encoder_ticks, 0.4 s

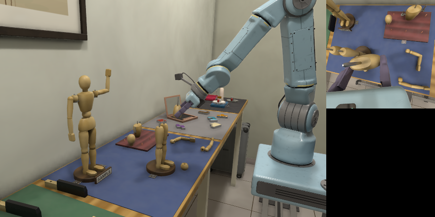R joints -67 12 -43 136 -10 -10 -155, 466 189 1005, 66 22 -72, 31 -95 0, 60. Torso joints 481. Base. Camera 159 1008 1223, 40 -88 -24, -91 -42 2
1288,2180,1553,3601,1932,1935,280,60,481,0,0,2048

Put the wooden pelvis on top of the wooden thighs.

1020,2246,1332,3562,2067,2010,256,51,481,0,0,2048
